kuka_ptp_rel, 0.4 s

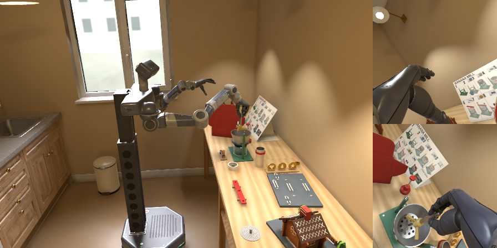R joints 1 93 -56 41 61 -78 5, 685 8 301, 0 -1 -100, 87 50 -1, 3, tips 15 37 124, 23 55 125, 6 55 125, -10 43 56, -22 42 51. L joints 83 68 -54 119 32 -59 37, 520 421 400, 73 22 -64, -62 -19 -76, 96, tips 15 12 123, 21 -106 124, 4 -106 125, -13 -107 122, -28 -104 102. Torso joints 613. Base. Camera 257 -1721 942, 2 93 -37, 100 -4 -4

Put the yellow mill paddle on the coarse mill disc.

R: PTP_REL {A1 1.62, A2 -5.13, A3 -2.92, A4 3.66, A5 -0.72, A6 4.14, A7 1.82}
R: GRIP(0.0)
L: PTP_REL {A1 0.05, A2 0.12, A3 0.12, A4 -0.14, A5 0.25, A6 0.06, A7 -0.09}
SET_torso({t1 -1.0})
